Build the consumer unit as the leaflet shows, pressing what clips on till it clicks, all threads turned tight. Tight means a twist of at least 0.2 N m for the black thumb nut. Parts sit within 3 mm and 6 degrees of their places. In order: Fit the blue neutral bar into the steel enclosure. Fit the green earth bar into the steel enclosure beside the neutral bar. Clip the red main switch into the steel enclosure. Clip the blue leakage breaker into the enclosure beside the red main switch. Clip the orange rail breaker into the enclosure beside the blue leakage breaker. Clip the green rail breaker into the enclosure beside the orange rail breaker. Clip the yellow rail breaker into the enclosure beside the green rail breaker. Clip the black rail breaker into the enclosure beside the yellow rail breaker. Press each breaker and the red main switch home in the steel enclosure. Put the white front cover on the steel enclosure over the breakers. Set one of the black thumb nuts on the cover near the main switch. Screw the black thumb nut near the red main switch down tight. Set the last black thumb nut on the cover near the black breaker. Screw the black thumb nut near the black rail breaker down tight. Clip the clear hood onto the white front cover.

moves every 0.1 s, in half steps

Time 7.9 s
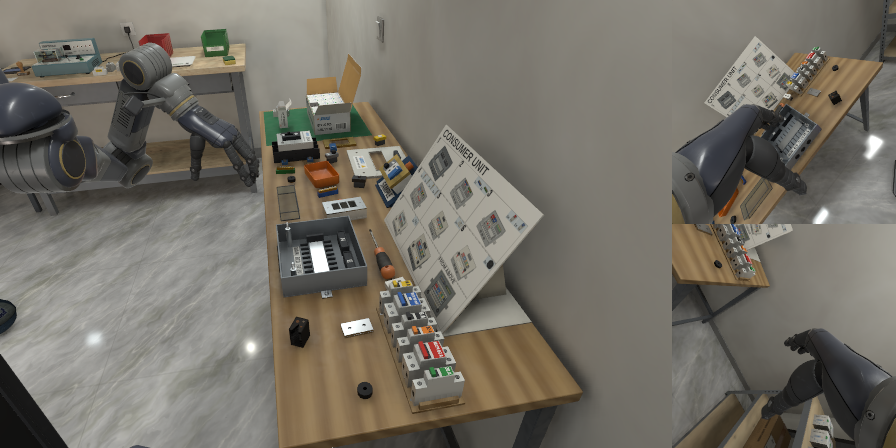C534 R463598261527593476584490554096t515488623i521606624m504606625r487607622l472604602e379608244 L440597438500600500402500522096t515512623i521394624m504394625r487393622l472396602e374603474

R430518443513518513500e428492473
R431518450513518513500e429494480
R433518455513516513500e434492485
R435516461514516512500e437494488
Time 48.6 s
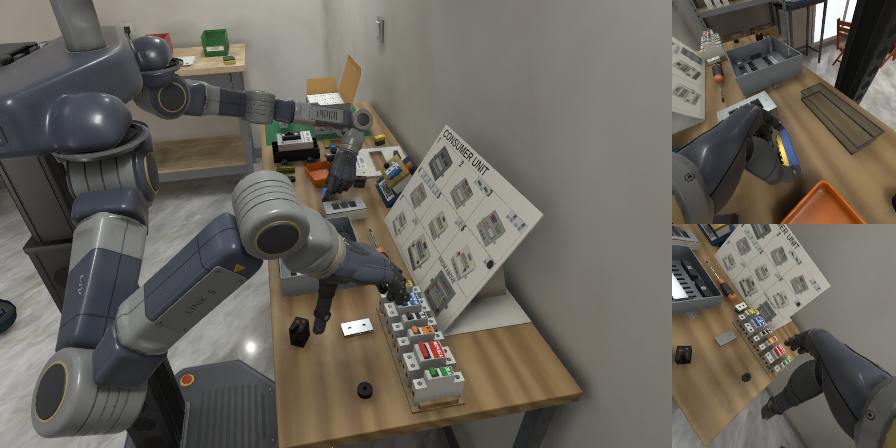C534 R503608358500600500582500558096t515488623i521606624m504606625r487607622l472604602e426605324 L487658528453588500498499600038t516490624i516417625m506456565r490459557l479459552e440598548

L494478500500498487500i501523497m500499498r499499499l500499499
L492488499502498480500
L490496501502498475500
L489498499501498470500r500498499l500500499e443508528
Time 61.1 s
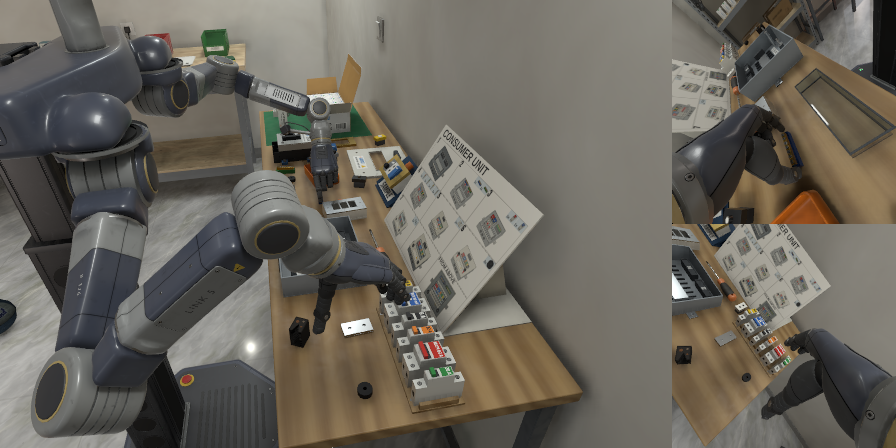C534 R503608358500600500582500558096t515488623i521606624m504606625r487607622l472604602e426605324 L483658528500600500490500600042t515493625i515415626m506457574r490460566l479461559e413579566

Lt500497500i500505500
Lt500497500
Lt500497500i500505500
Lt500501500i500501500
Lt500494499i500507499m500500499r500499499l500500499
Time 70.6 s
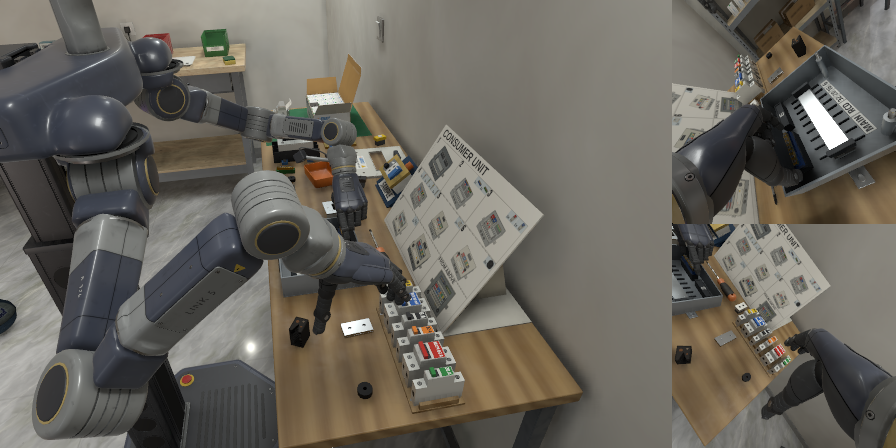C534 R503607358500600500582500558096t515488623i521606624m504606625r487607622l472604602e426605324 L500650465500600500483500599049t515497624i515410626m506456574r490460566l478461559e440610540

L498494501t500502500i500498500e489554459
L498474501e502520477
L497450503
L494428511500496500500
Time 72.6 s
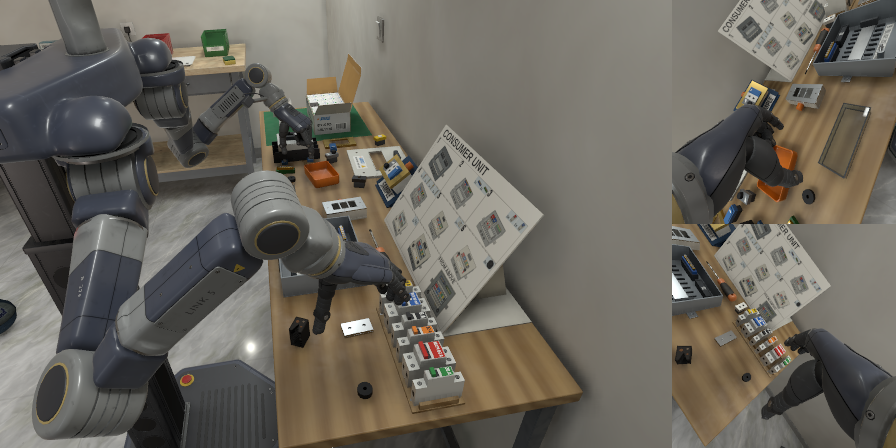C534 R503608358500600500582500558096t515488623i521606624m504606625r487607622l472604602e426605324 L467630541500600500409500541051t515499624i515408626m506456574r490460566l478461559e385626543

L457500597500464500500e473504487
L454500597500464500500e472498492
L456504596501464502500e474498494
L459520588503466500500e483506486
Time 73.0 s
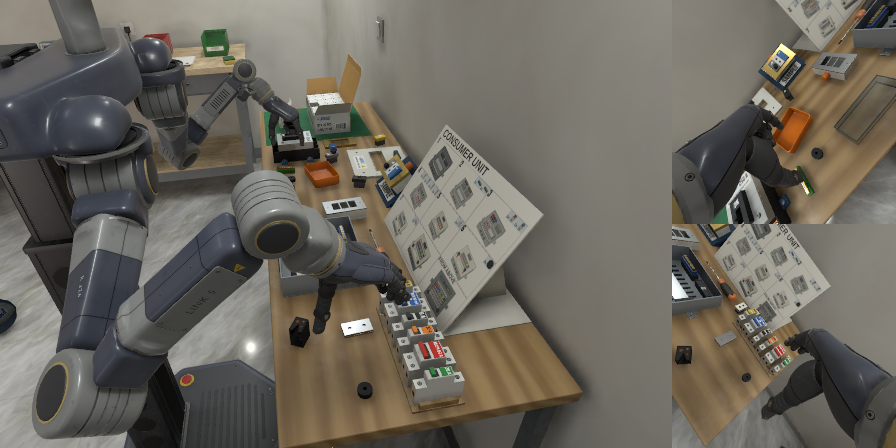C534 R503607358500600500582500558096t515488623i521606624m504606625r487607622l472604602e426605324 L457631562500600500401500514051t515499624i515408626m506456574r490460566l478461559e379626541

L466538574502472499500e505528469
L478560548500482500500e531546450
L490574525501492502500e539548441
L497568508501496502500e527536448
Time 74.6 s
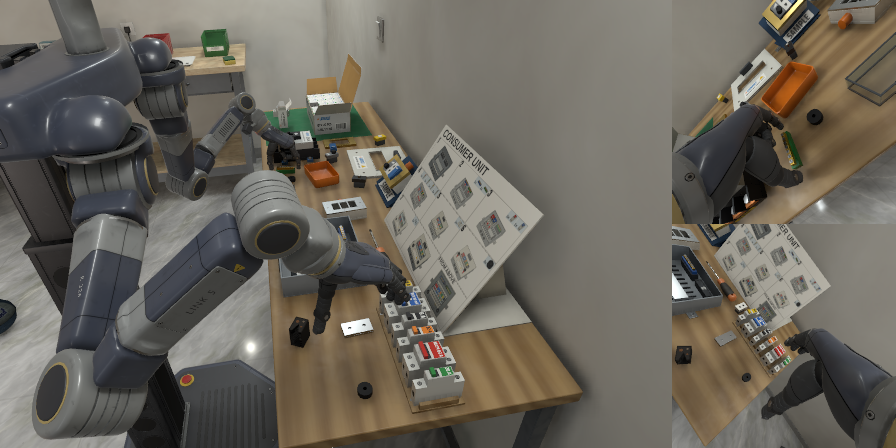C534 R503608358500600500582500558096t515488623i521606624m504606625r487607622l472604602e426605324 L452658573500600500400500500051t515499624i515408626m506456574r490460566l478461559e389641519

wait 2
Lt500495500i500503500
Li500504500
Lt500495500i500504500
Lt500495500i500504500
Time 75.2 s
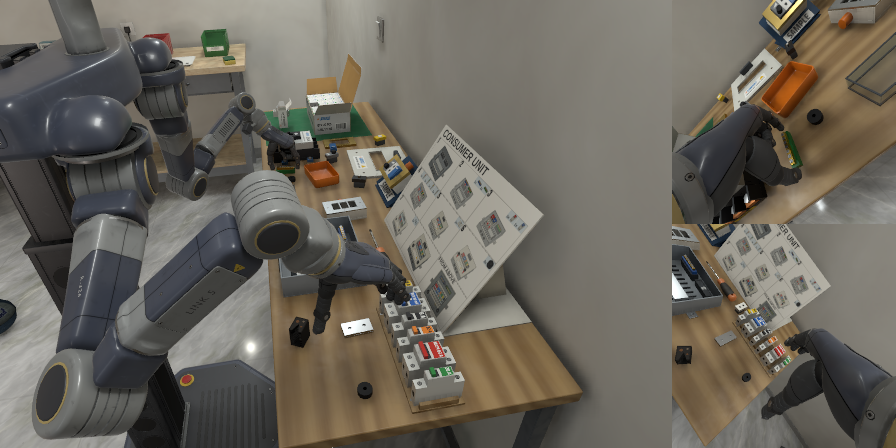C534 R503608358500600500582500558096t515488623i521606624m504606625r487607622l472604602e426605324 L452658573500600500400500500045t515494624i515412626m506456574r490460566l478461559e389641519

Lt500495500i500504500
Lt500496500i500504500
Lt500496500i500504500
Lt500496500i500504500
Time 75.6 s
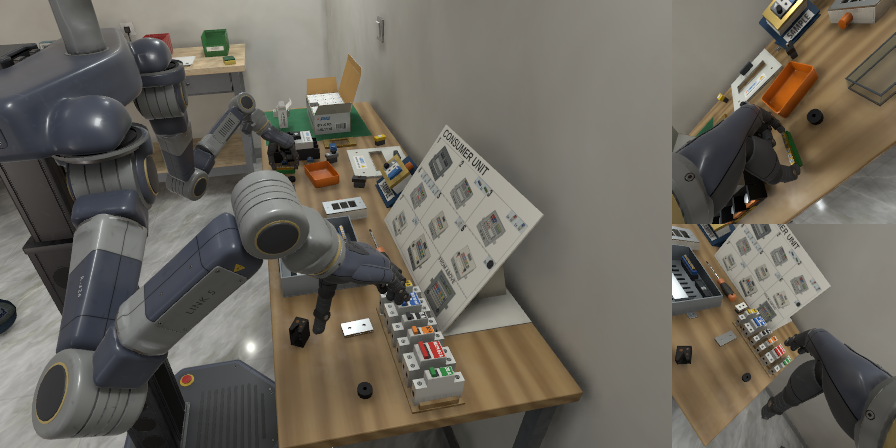C534 R503608358500600500582500558096t515488623i521606624m504606625r487607622l472604602e426605324 L452658573500600500400500500036t515488624i515417626m506456574r490460566l478461559e389641519

Li500505500
hold
Lt501488499i501512499m500500497r500500497l501499498
Lt502480497i502520497
Lt502479497i502520497m500500497r500500497l501500497
Lt501477496i502523496m500500497r500500497l501500498
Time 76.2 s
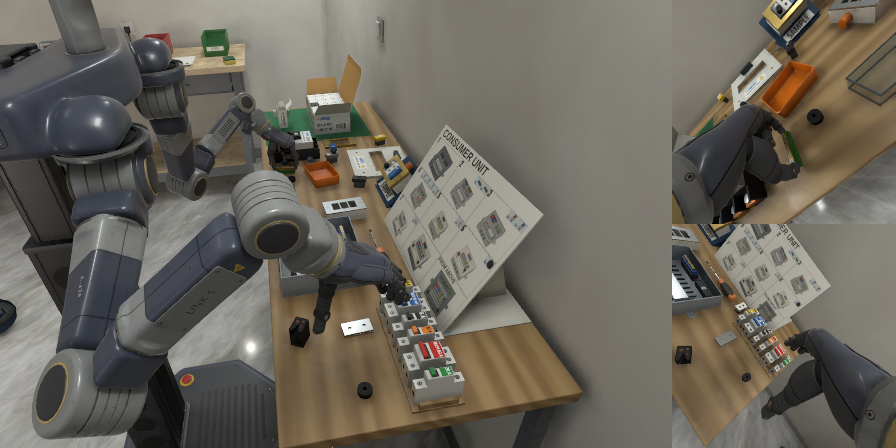C534 R503608358500600500582500558096t515488623i521606624m504606625r487607622l472604602e426605324 L452658573500600500400500500034t515487624i515419625m506456571r490460563l479461557e389641519

Lm500500497l500500498
Lm500500497r500500497l500500498
Lm500500497l500500498
L497496500m500500497r500499497l500499498
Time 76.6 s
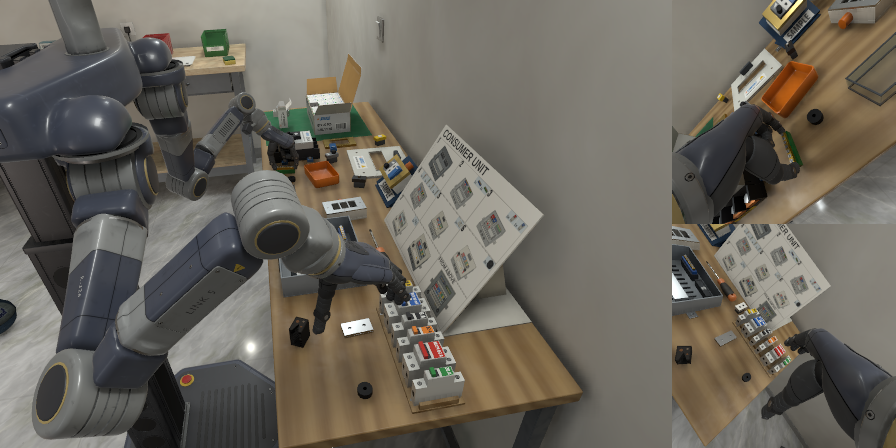C534 R503608358500600500582500558096t515488623i521606624m504606625r487607622l472604602e426605324 L452658573500600500400500500034t515486624i514419625m506456567r490460560l479461554e389641519

L497476500
L497452500m500500497r500499498l500499498
L500426500
L502410496500502500500
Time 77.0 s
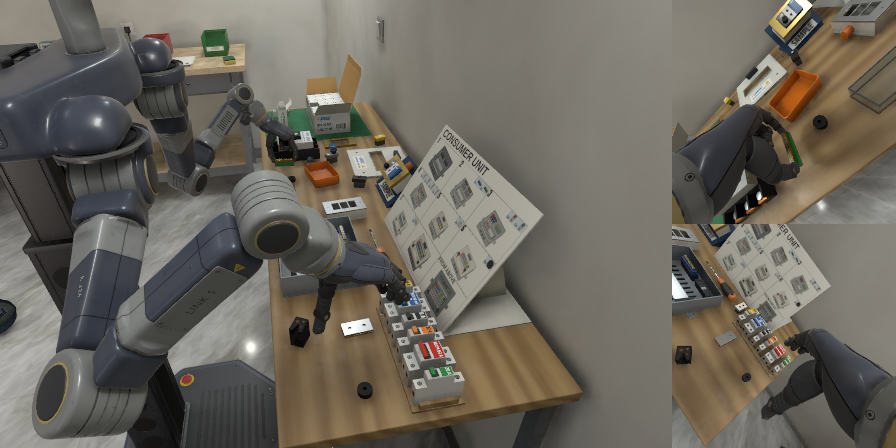C534 R503608358500600500582500558096t515488623i521606624m504606625r487607622l472604602e426605324 L452648573500600500400500500034t515486624i514419625m506456564r490459558l478459552e389639524

L506408482500506500500i503523496m500499499r500499499l500499499
L511420461500512500500
L523446435500520500500
L532470415497526500500r500499499e512496508
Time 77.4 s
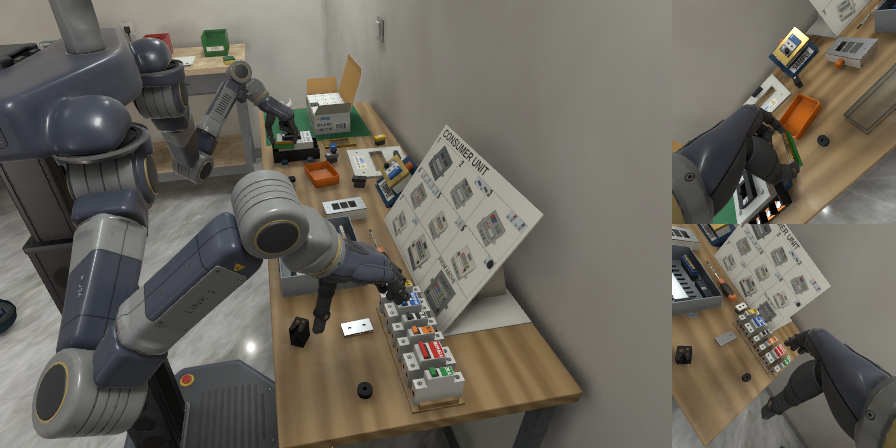C534 R503607358500600500582500558096t515488623i521606624m504606625r487607622l472604602e426605324 L455631565500600501400500509034t515486624i515419625m506455563r490458557l478458551e391634533

L537488405497530500500e503498503
L537496402500532500500e498498504
L537500399500532500500e498494510
L537500399499532498500e509494511
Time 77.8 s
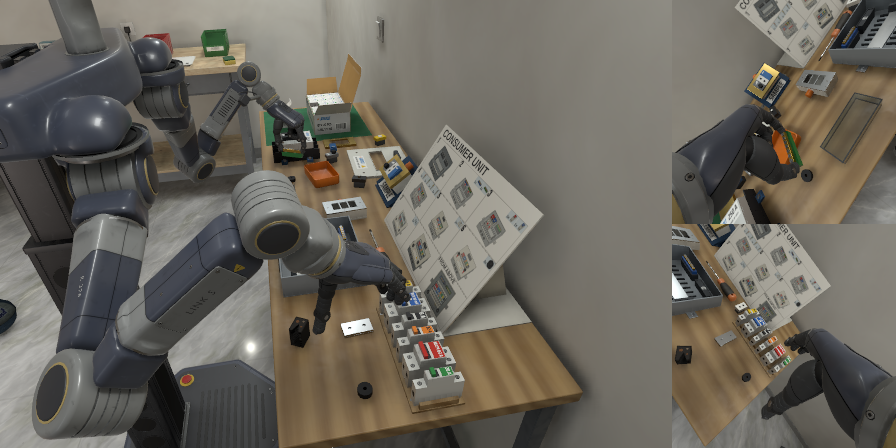C534 R503608358500600500582500558096t515488623i521606624m504606625r487607622l472604602e426605324 L464630543500600501405500532034t515486624i515419625m506455563r490458556l478458551e391633535

L537500399499530498500e524498506
L539498401499530498500
L537498402499532498500
L537500402499532498500
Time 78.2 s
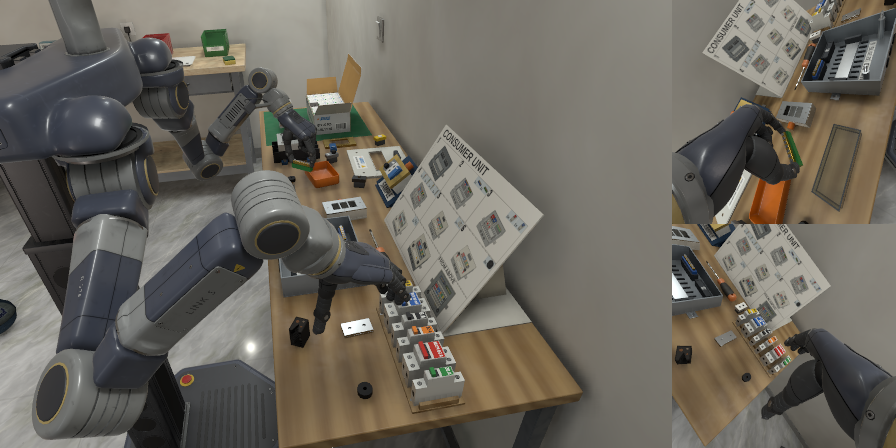C534 R503608358500600500582500558096t515488623i521606624m504606625r487607622l472604602e426605324 L473630521501600500416500554034t515486624i515419625m506455563r490458556l478458551e398633536

L537500402499530498500
L539498401500530500500
L539498401500532500500e564480511
L537500402499532498500e566478506
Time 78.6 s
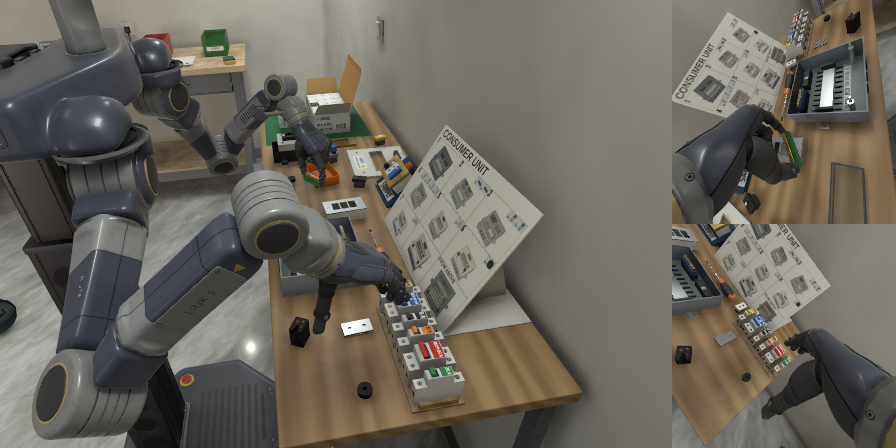C534 R503607358500600500582500558096t515488623i521606624m504606625r487607622l472604602e426605324 L481630499500600501431500572034t515486624i515419625m506455563r490458556l478458551e412629538

L537500402499530498500e571478500
L537498402499530498500e577474492
L537498402497530500500e578472483
L537498402497530500500e579474472
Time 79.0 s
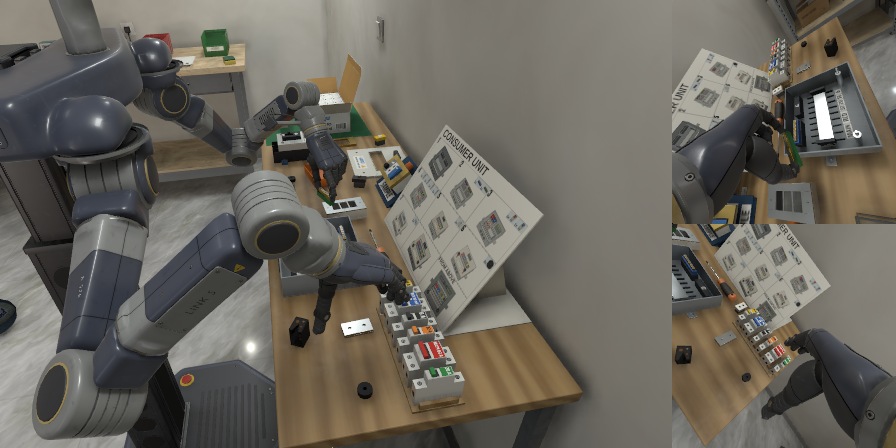C534 R503608358500600500582500558096t515488623i521606624m504606625r487607622l472604602e426605324 L490630477500600500450500586034t515486624i515419625m506455563r490458556l478458551e429623537

L537498402499530498500e580476458
L537500402499532498500
L537504405499530498500
L535510412499528498500
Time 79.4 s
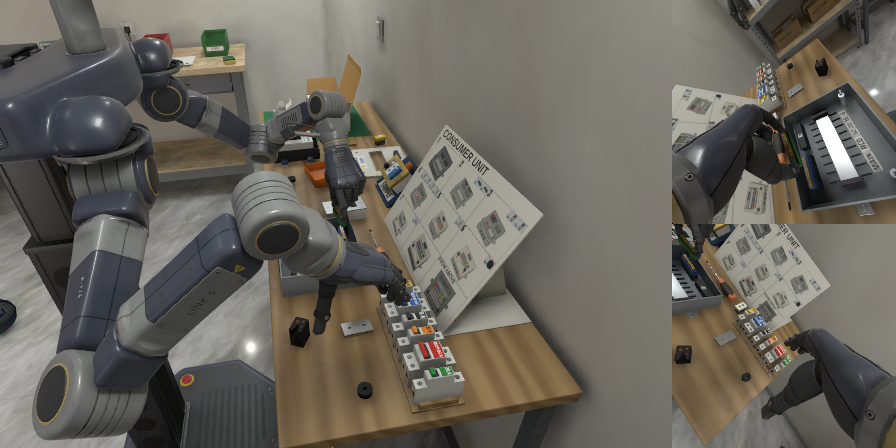C534 R503608358500600500582500558096t515488623i521606624m504606625r487607622l472604602e426605324 L499630455500600500472500596034t515486624i515419625m506455563r490458556l478458551e446617526

L526532435499522498500
L516552460497514497500
L506554482
L500544497
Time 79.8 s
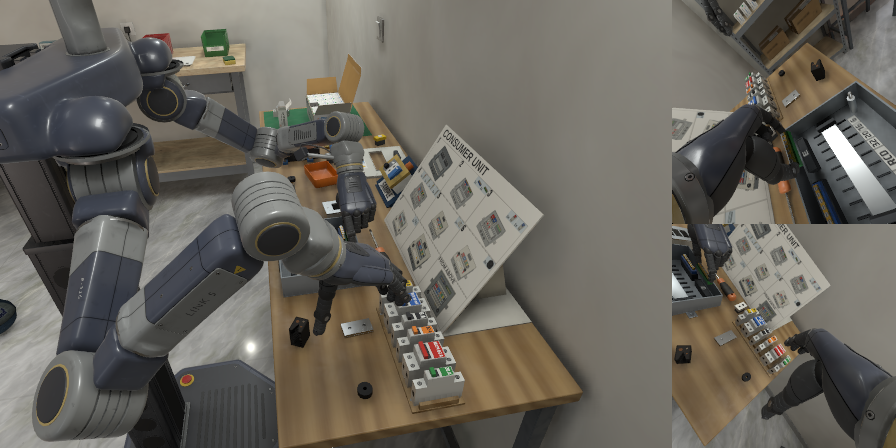C534 R503608357500600500582500558096t515488623i521606624m504606625r487607622l472604602e426605324 L503640444500600499483501599034t515486624i515419625m506455563r490458556l478458551e450618519

L498526504
L498508504500500500500
L498500501
hold
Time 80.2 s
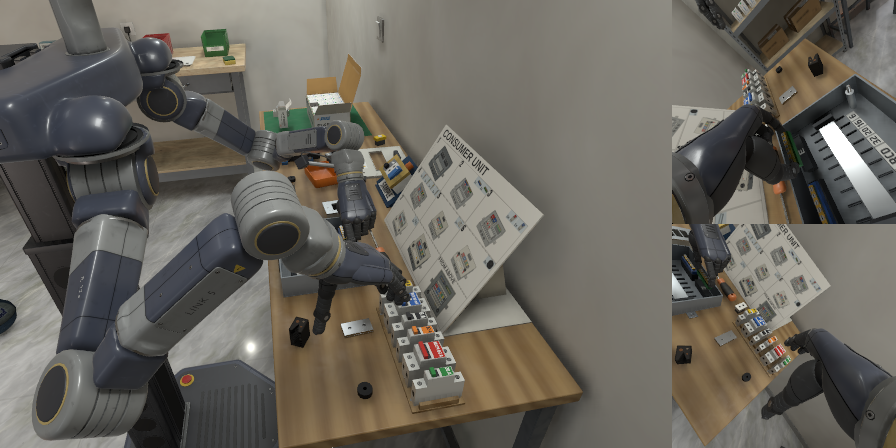C534 R503608358500600500582500558096t515488623i521606624m504606625r487607622l472604602e426605324 L503643444500600499483501599034t515486624i515419625m506455563r490458556l478458551e448619519

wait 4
L497498503
hold
L497498503
Lt503477496
hold
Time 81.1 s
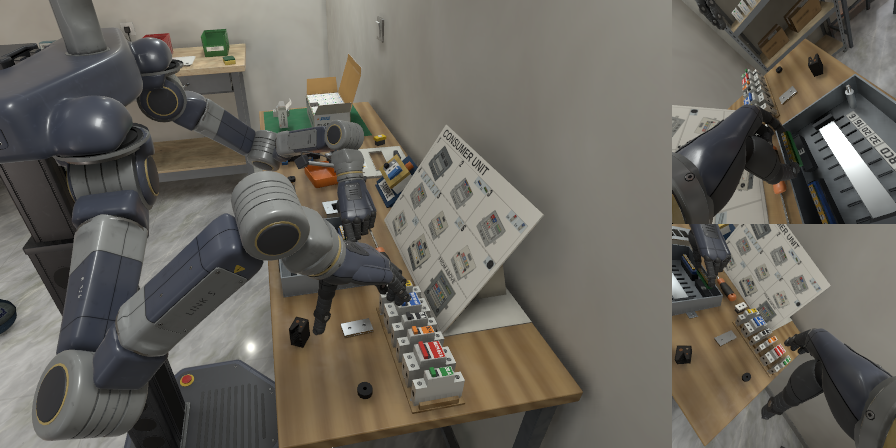C534 R503608358500600500582500558096t515488623i521606624m504606625r487607622l472604602e426605324 L503643444500600499483501599034t515486624i515419625m506455563r490458556l478458551e448619519

hold
hold
hold
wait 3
L497508503
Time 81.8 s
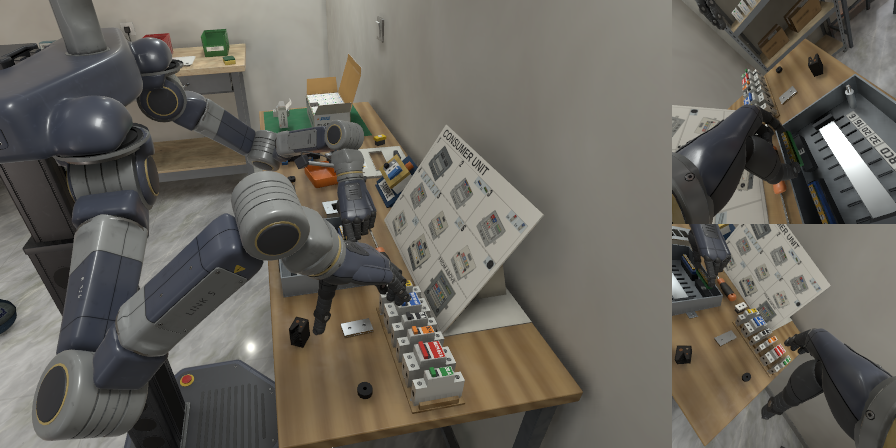C534 R503608358500600500582500558096t515488623i521606624m504606625r487607622l472604602e426605324 L503643444501600499483501599034t516486624i515419625m506455563r490458556l478458551e448619519

L498518504t501478496
L500522503
L498520501
L497518500e497502503
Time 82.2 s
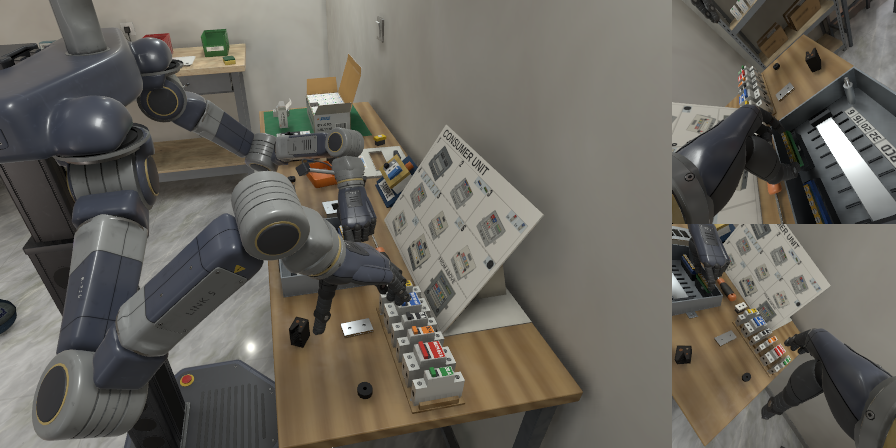C534 R503608358500600500582500558096t515488623i521606624m504606625r487607622l472604602e426605324 L503648444500600499483501599034t516486624i515419625m506455563r490458556l478458551e447621519

L497516503
L497512503
L498510501
L500512503
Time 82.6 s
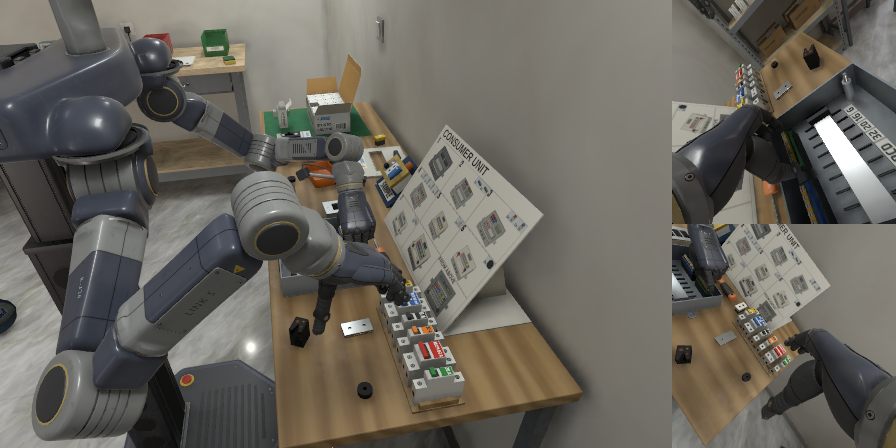C534 R503608358500600500582500558096t515488623i521606624m504606625r487607622l472604602e426605324 L503651444501600499483501599034t516486624i515419625m506455563r490458556l478458551e446622519

L500518503
L498526504
L498532504
L498532504
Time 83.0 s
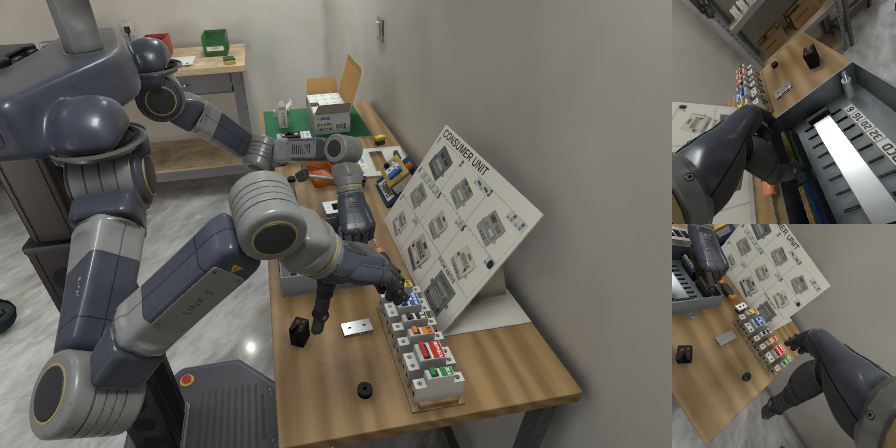C534 R502607358500600500582500558096t515488623i521606624m504606625r487607622l472604602e426605324 L503651444501600498483502599034t516487624i515420625m506455563r490458556l478458551e445622519

hold
hold
L498520504
L498510504
L498502504
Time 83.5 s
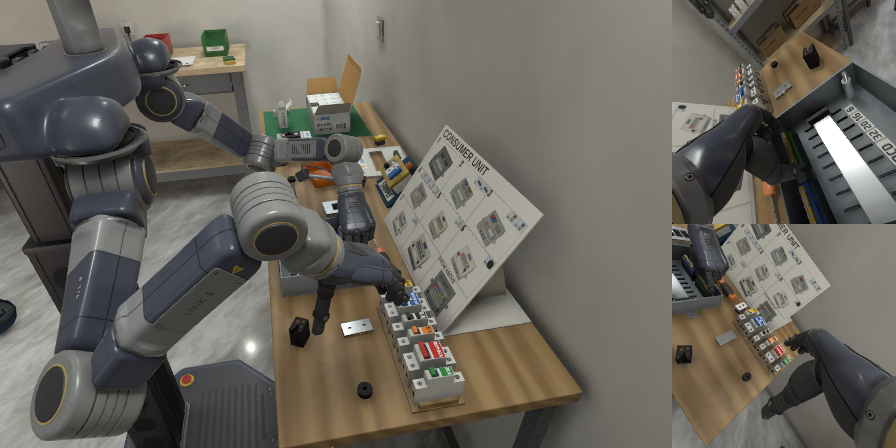C534 R503608357500600500582500558096t515488623i521606624m504606625r487607622l472604602e426605324 L503651444501600499483501599034t516487624i515420625m506455563r490458556l478458551e446622519

L498494504
L498494504
hold
hold
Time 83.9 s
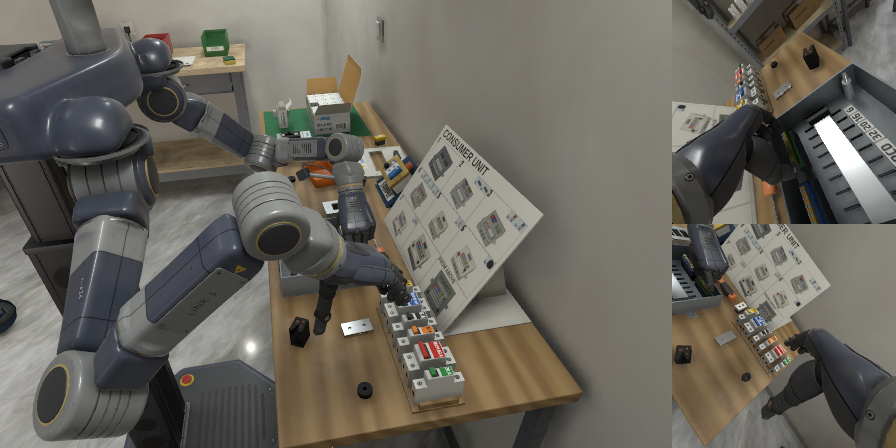C534 R503608358500600500582500558096t515488623i521606624m504606625r487607622l472604602e426605324 L503651444500600499483501599034t516486624i515419625m506455563r490458556l478458551e446622519

hold
Lt500483498i501517498
Lt500494500i500506500
Lt500501500i500499500
Lt500502500i500498500
Lt500503500i500498500
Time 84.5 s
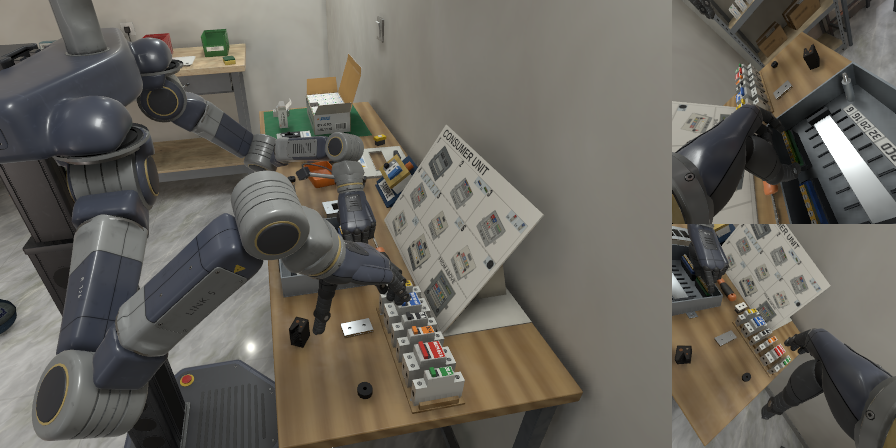C534 R503608358500600500582500558096t515488623i521606624m504606625r487607622l472604602e426605324 L503650444501600499483501599037t516488624i515416626m506455563r490458556l478458551e446622519

Lt500504500i500497500
Lt500509500i500492500m500501505r500500503l501502502
Lt499507500i500494500m500502507r500501504l500501503
Li500497500m500502507r500500505l501502506
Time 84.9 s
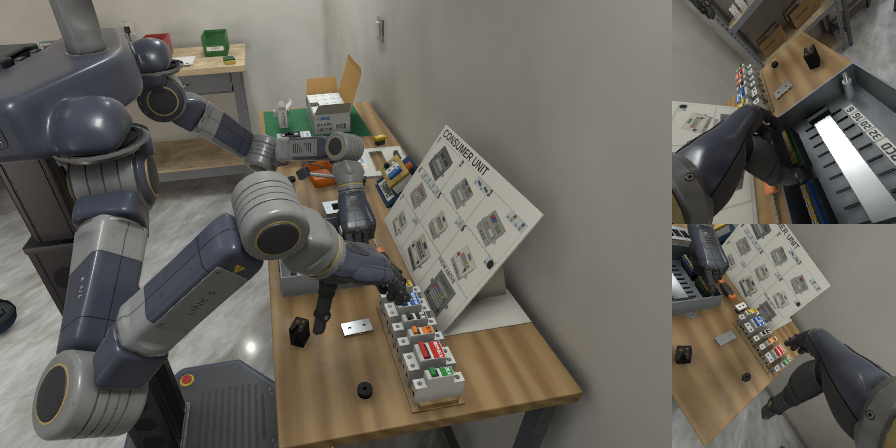C534 R503608358500600500582500558096t515488623i521606624m504606625r487607622l472604602e426605324 L503650444500600499483501599048t516496624i515409626m506457569r490458559l478460554e446622519

Lm500500506r500501504l500500504
Lm500499504r500500503l500500502
Lm500499503l500500502
Lr500500502
hold
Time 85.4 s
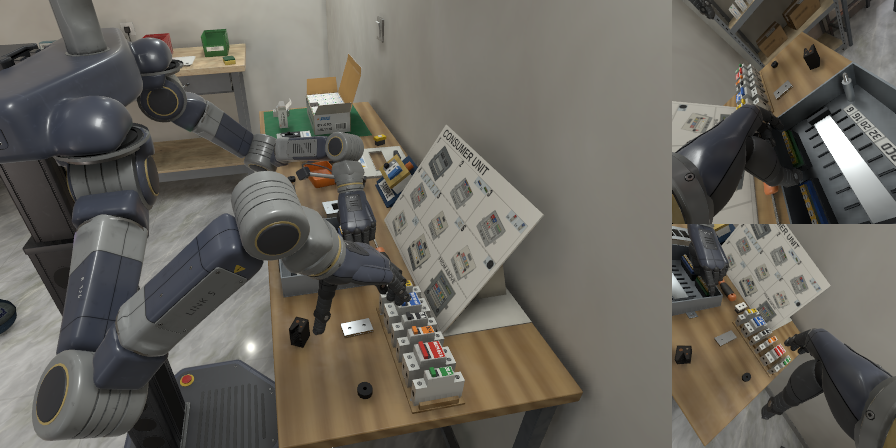C534 R503608358500600500582500558096t515488623i521606624m504606625r487607622l472604602e426605324 L503650444500600499483501599049t515497624i515409626m506456574r490459564l478460558e446622519

Lr500500502l501500501
Lr500501501
Ri499500500m500493500r500499500 Lr500501501
Ri497500500m500467494r500480501l501492504
Ri495500500m501445473r501448487l503463506 Ll500501501
Rm502451457r502438457l507439486 Lr500500501
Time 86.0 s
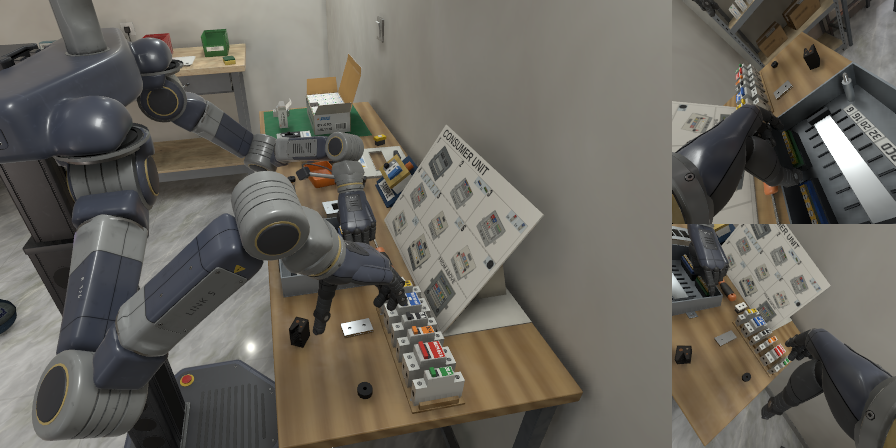C534 R503608358500600500582500558084t515488623i518605624m504569616r488579621l473590608e426605324 L503650444500600499483501599049t515497624i515409626m506456574r490460565l479461559e446622519

Ri497500500m502474462r502461448l506449460
Rm501493480r502488463l504476457
Rm500498493r501499488l500497472
Rm500500495r500500498l500500492
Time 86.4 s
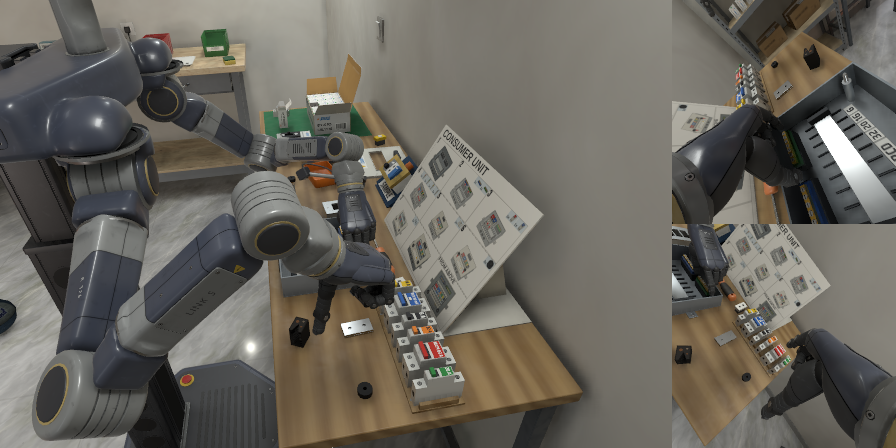C534 R503608358500600500582500558071t515488623i515605624m506544578r490540569l479539564e426605324 L503650444500600499483501599049t515497624i515409626m506456574r490460566l479461560e446622519

R500500503t500504501i500492501r500500497l500500496 L498494501
R512508508500506500500t500512501i500484501 L498476501
R529520512500512500500t500513501i500485501 L497454503500498500500
R545532519500518500500t500513500i500489500 L495432510
